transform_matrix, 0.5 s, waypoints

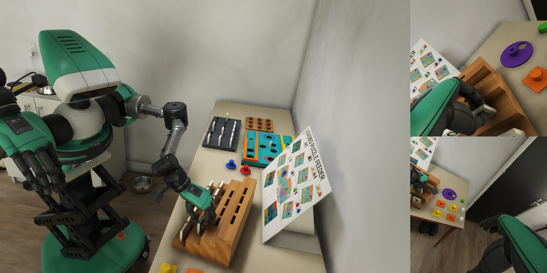R 438 -348 366, 0 0 -100, 100 0 0, 96, tips 15 -12 123, 21 106 124, 4 106 125, -13 107 122, -28 104 102. L 669 -35 89, 7 12 -99, -97 -22 -9, 9, tips 15 -34 124, 24 -57 126, 6 -59 125, -10 -42 56, -22 -42 51. Base. Camera 972 -601 755, -42 77 -48, 86 51 7
right matrix: -0.001 1.000 -0.003 0.438 1.000 0.001 0.000 -0.348 0.000 -0.003 -1.000 0.366; gripper: 0.096; thumb: 0.015 -0.012 0.123; index: 0.021 0.106 0.124; middle: 0.004 0.106 0.125; ring: -0.013 0.107 0.122; little: -0.028 0.104 0.102
left matrix: 0.224 -0.972 0.068 0.669 -0.970 -0.216 0.116 -0.035 -0.098 -0.092 -0.991 0.089; gripper: 0.009; thumb: 0.015 -0.034 0.124; index: 0.024 -0.057 0.126; middle: 0.006 -0.059 0.125; ring: -0.010 -0.042 0.056; little: -0.022 -0.042 0.051
base: 0.000 0.000 0.000

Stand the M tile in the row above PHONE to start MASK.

left matrix: 0.224 -0.972 0.068 0.663 -0.970 -0.215 0.116 -0.020 -0.098 -0.092 -0.991 0.126; gripper: 0.019; thumb: 0.015 -0.030 0.124; index: 0.024 -0.064 0.125; middle: 0.006 -0.064 0.125; ring: -0.010 -0.041 0.064; little: -0.021 -0.040 0.058
